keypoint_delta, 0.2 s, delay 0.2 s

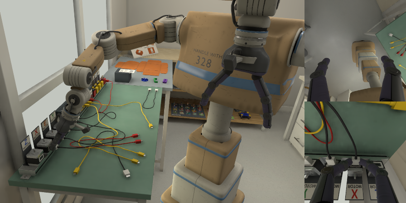R -344 527 708, -45 89 1, -7 -2 -100, 13, tips 0 -14 145, 0 16 146. L 197 220 453, 0 100 0, -77 0 64, 126, tips 0 75 146, 0 -74 147. Base. Camera 583, 2 42 91, 100 -5 0

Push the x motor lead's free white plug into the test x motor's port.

R487500503498499488500499514t500535477i500450461 L500500499501501501501500501 B500500500
